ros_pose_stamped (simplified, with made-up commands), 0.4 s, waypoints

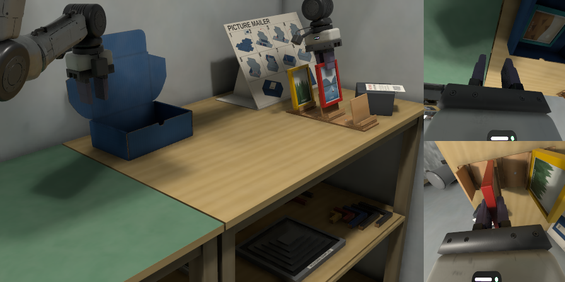R 105 -614 161, -25 -1 -97, 97 2 -25, 14. L 279 73 179, 0 -1 -100, 9 -100 1, 32. Base. Camera -703 603 488, 68 -63 -37, -68 -73 -2
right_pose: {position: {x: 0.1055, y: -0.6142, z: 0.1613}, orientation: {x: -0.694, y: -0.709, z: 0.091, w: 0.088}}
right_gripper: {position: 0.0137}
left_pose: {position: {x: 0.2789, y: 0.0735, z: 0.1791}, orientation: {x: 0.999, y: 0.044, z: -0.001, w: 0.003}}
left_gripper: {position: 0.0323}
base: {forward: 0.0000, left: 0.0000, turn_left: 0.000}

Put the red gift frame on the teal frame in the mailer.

right_pose: {position: {x: 0.1239, y: -0.5597, z: 0.2117}, orientation: {x: -0.764, y: -0.624, z: 0.081, w: 0.141}}
right_gripper: {position: 0.0005}
left_pose: {position: {x: 0.2793, y: 0.0735, z: 0.1794}, orientation: {x: 0.999, y: 0.045, z: 0.000, w: 0.002}}
base: {forward: 0.0000, left: 0.0002, turn_left: 0.000}
